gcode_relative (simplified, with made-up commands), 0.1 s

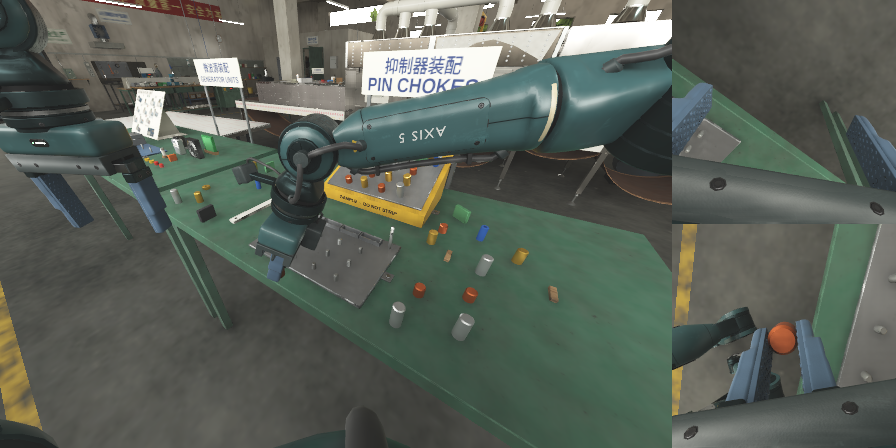R 370 129 961, 3 34 -94, 100 -9 0, 21. L 340 326 1060, 0 0 -100, 0 100 0, 110. Base. Head 6 34. Camera 117 8 1227, 82 8 -57, 10 -99 0

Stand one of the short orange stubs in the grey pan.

T1 G91 G1 X0.0 Y0.0 Z0.0 A0.0 B0.0 C0.0 S0.4
M100 (base) 16.9 15.7 -1.0
